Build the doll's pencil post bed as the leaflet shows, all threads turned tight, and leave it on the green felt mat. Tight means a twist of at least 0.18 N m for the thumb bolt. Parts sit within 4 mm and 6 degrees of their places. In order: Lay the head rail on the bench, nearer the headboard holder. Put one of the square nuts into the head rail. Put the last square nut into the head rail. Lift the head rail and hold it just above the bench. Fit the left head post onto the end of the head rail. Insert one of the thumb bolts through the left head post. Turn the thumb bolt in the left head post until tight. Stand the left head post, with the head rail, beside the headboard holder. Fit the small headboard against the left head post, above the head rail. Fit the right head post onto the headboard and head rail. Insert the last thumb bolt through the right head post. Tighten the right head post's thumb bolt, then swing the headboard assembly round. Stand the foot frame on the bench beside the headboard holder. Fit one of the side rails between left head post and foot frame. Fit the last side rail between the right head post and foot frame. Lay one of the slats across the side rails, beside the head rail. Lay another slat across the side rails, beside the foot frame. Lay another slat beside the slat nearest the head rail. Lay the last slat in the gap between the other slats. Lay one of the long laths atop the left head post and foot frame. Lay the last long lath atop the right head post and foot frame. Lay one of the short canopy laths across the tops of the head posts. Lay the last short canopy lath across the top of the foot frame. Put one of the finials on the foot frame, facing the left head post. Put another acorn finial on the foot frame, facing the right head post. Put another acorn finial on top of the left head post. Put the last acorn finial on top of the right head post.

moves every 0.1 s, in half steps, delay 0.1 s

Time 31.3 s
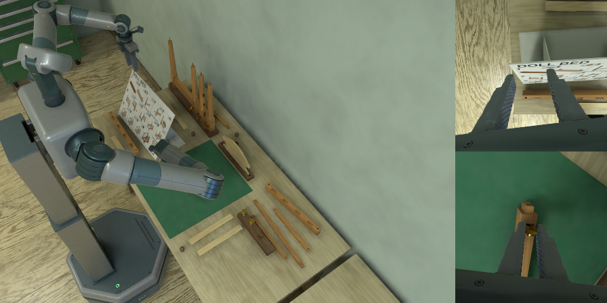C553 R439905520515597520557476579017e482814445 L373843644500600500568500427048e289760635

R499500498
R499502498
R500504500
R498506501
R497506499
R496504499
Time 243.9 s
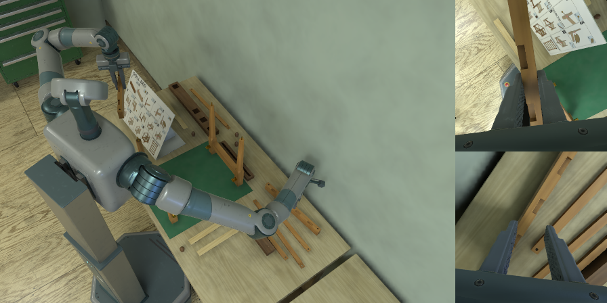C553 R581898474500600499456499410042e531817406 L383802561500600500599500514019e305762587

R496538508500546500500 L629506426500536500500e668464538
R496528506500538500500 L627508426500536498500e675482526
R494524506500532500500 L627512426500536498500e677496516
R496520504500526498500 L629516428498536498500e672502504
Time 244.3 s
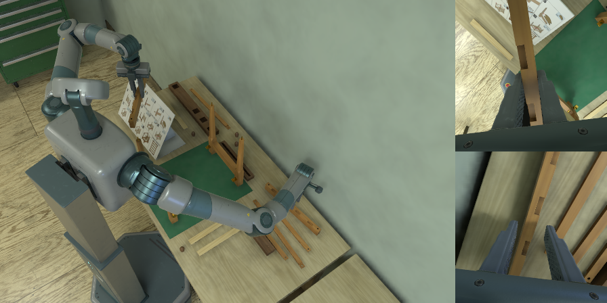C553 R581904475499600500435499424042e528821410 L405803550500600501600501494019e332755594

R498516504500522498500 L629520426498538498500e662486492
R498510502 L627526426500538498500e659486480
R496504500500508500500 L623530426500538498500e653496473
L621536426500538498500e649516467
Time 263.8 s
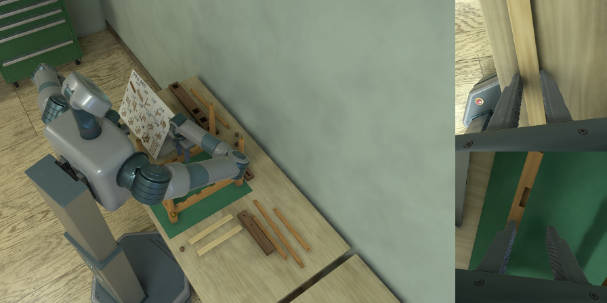C553 R446890530500600500574500432046e508819471 L358920561500600500582500557027e293799575

R531486440500450500500e548466467
R531486440500450500500
R531488440498450499500
R531490440498450499500 L501496498
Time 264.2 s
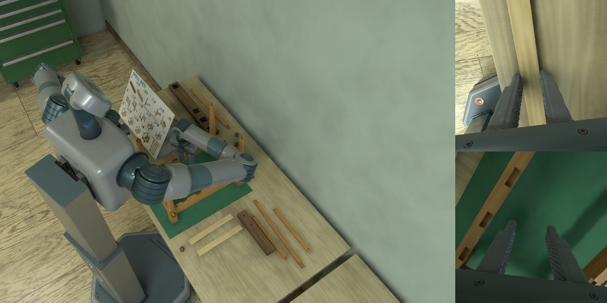C553 R451888521500600501590500456046e516814465 L358920561500600499582500557027e293799575

R531490440499450502500 L501484498
R532490439499450502500 L503468497
R534490440499450502500 L517440496
R531492440500450500500 L536418491e507472514
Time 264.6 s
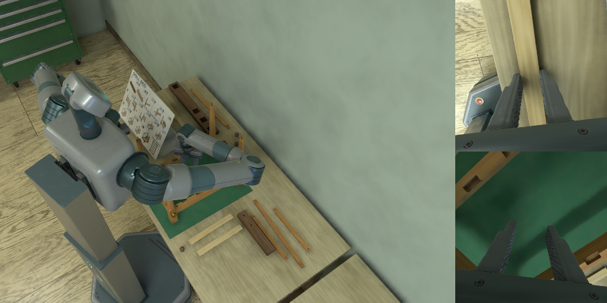C553 R457886511500600501599500483046e523810458 L358918561500600499582500557027e293798575

R531492440500450500500 L565406486
R531492440500448500500 L588406481499500502500
R531492440500450500500 L607412474497500503500
R531494440498450499500 L615416467
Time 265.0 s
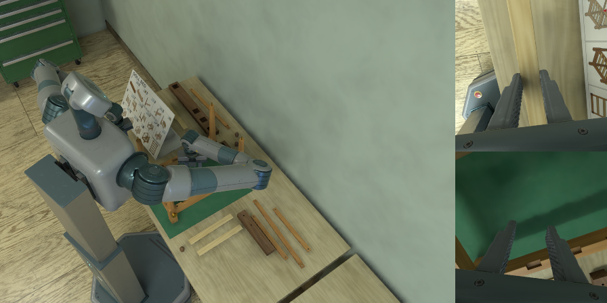C553 R462885502500600501599500511046e529805451 L366905560500600499582500557027e295794577

R530494442500450500500 L616424456496500505500
R530496442500450500500e528466456 L617432446e626522539
R528496440500450500500 L615444432496500505500e640526534
R528498438498450499500 L615454423496502505500
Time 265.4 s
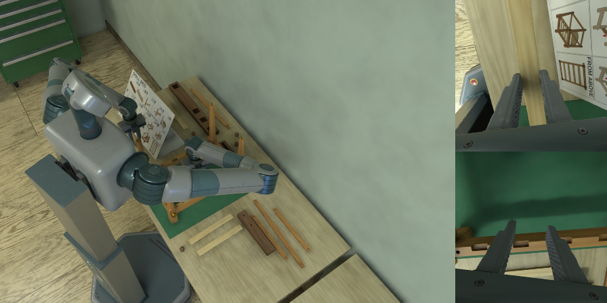C553 R467884493500600501592500539046e534801443 L385892554498600498582503557027e311798583

R529498439498450499500 L612464414496500505500
R528500440500450500500 L610470407496500505500
R527502442499448502500 L605476400495500503500
R528506440499448502500 L600478393495500503500
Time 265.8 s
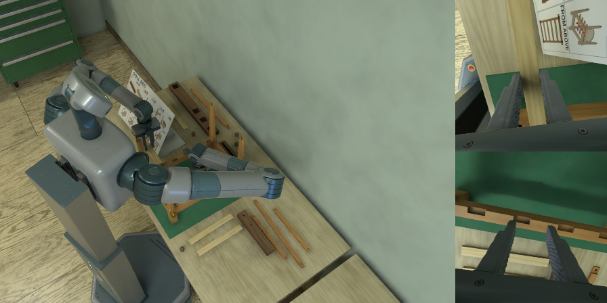C553 R471884483500600501577499564046e538796435 L404886541495600496582507557027e336803587

R527510442500450500500 L593482387495500503500e654534473
R528514440500450500500 L586484382495500503500
R525516441500450500500e512476448 L577486377495500503500
R525518441498450499500e511476452 L571488372493500505500
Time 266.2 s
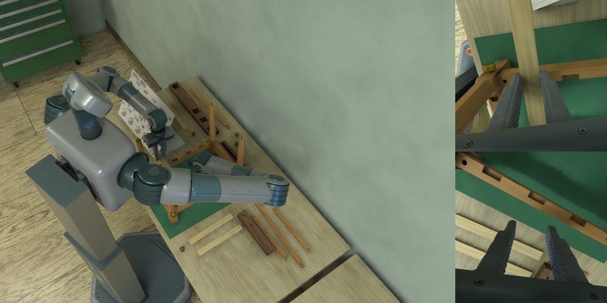C553 R476886474500600501556500583046e540792425 L420883523493599493582510556027e361810583

R524520442498450499500e510478454 L561492372
R524524442498450499500e508484449 L555498379495500503500
R524526442500450500500e505486447 L540520404
R524530442500450500500e502494437 L526540433496500502500
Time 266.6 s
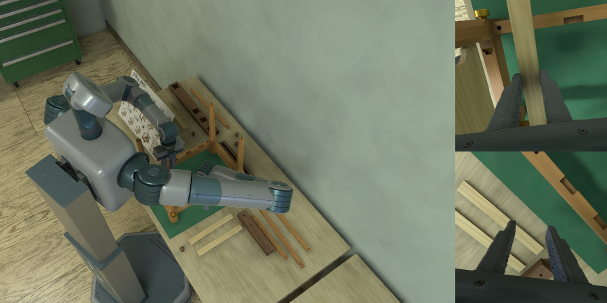C553 R481889464500600500530500595046e542789417 L431882503490599490582514556027e382816573

R524532442500450500500e497504431 L512548463
R521536442500450500500e495506434 L504540485
R521538442500450500500e490512430 L498524496
R523540444500448500500e490510430
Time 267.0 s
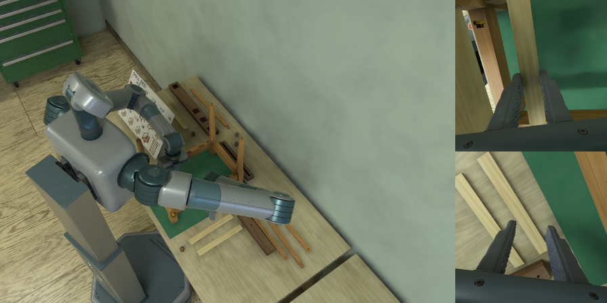C553 R485895455500600500502500600046e542789406 L435888494489599488581516556027e388821567

R524542442498448499500e486518426
R524544442500450500500 L498500499
R524546442501450498500e484510443
R522546445501452498500e485510446
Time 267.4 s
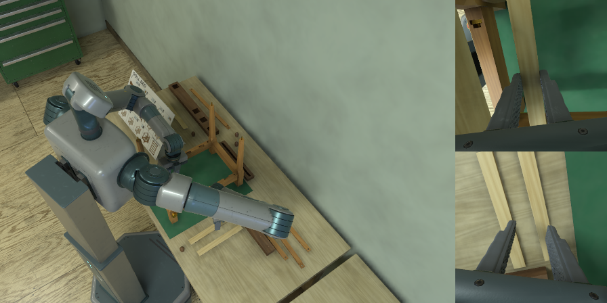C553 R489902446500600500473500596046e540791394 L435890494489599488582516556027e387822567

R518542453501460498500e487510456
R513534462500468500500e491506470
R510526469500474500500e492504481
R507522475498478499500e494506482
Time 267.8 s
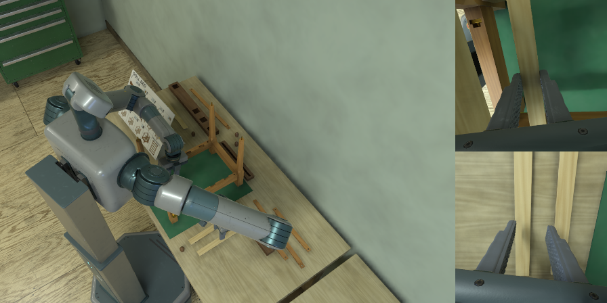C553 R493909438500600500451499587046e538792386 L435890494489599488582516556027e387822567

R505514484
R502506491500492500500
R500500497
L497498500
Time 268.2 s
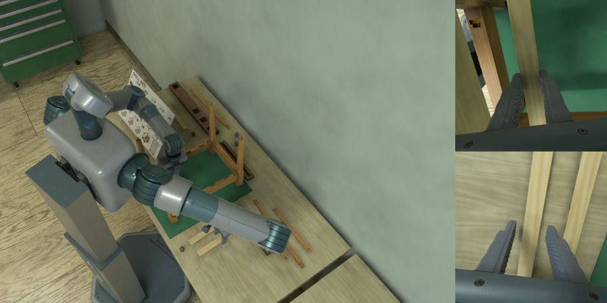C553 R494912435500600500443500582046e537793384 L435890494489599488582516556027e387822567

hold
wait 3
R495498503 L496498502
hold
hold
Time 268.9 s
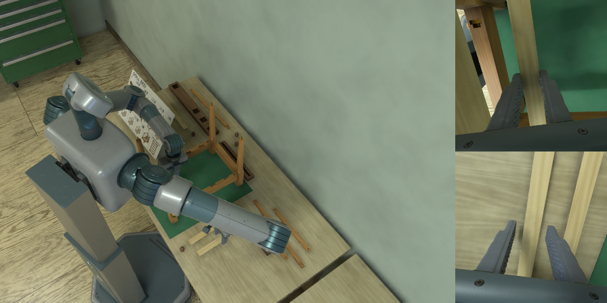C553 R494912435499600500442500582046e537793383 L435890494489599488582516556027e387822567

hold
hold
L497504500502500501500
L497508500
L498512499
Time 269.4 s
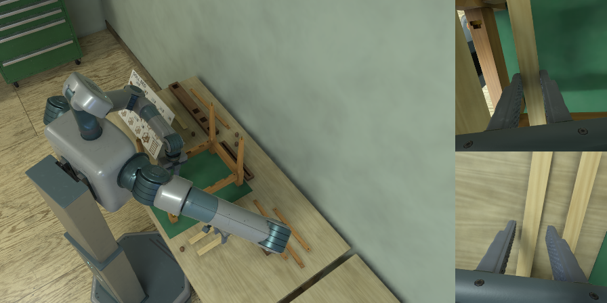C553 R494912435499600500442499582046e537793384 L435890495489599488582516556027e387822567

L497510497
L496508499
L496504502
L495502503
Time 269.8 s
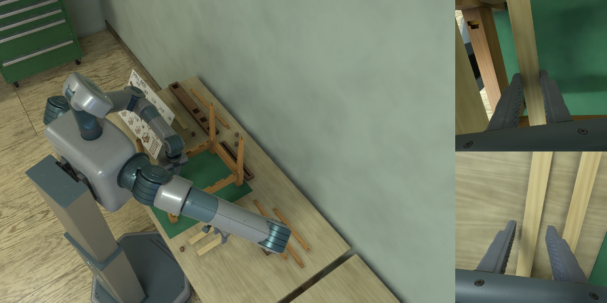C553 R494912435499600500442499582046e537793384 L435892494488599489581516556027e387823566

L495500503
L495502503502502501500
L496504502504502501500
L499504502506500502500
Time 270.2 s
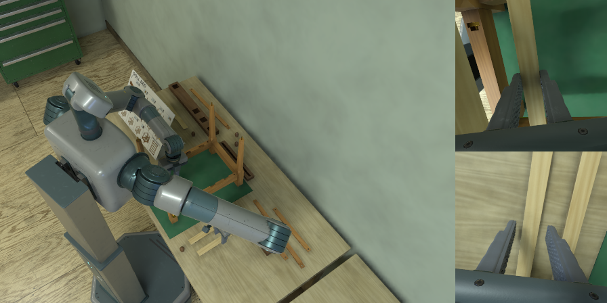C553 R494912435499600500442499582046e537793384 L434892495488599489582516556027e387823567

L502502501
L503500500502500501500
L502500501501500498500
L502500501506500489500
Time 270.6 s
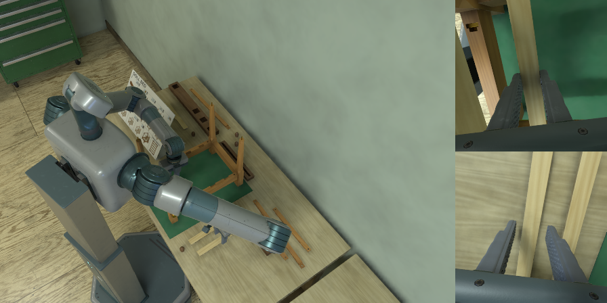C553 R494912435499600500442499582046e537793384 L434893495487599491581516556027e388823566

L500502500512500482500
L498504499511500483500
L497504497
L497504497
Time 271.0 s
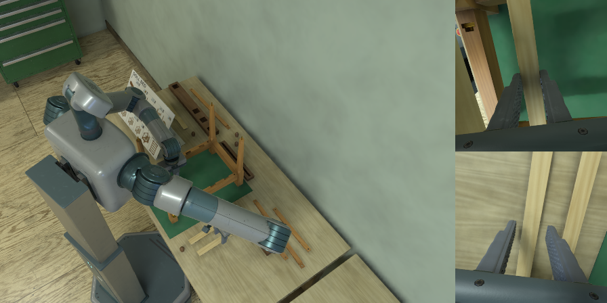C553 R494912435499600500442499582046e537793384 L435894495494600496582507556027e388823565

L496504499501500498500
hold
hold
hold
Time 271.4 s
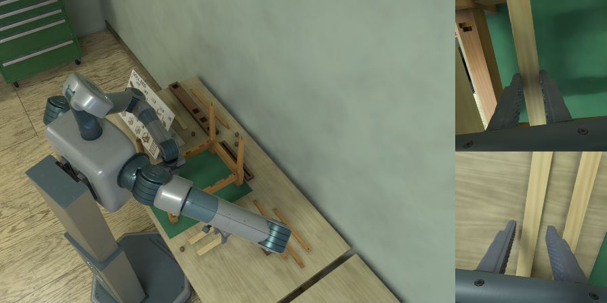C553 R494913435499600500442499582046e537793384 L435894495496600497582505556027e387824565

hold
L498500499
R497504500 L498500499500500500513
R497510500
R497522500 L497494500
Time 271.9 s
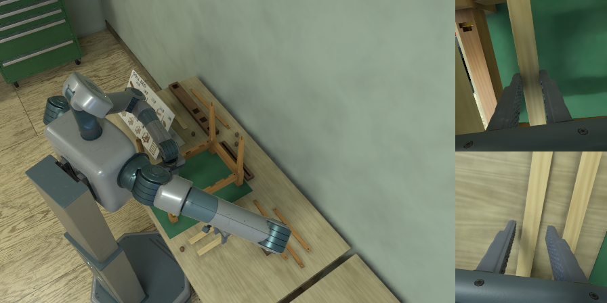C553 R494913435499600500442499582046e537793384 L435895495496600497582505557037e387824565

R496532499 L497484500
R496536499 L499470502
R496530499 L499454502
R498520499 L499450502
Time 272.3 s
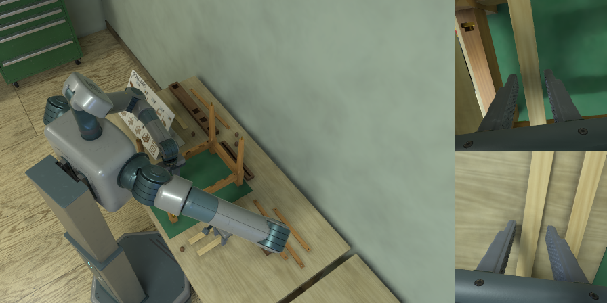C553 R493917435499600500442499582046e537796385 L435893495496600497582505557040e388823566

R498510499 L500456500
L499472502
L498484499
hold
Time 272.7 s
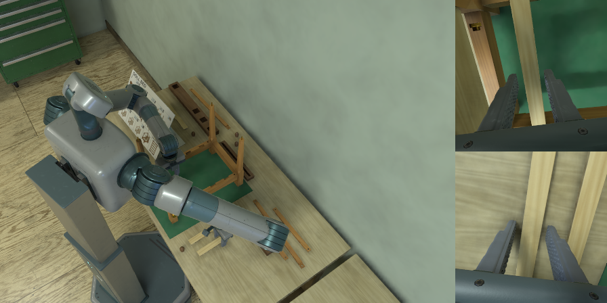C553 R494920435499600500442499582046e536798386 L435886496496600497582505557040e389820567

hold
R497498500498500499460
R497498500498500499460
R497498500500500500468
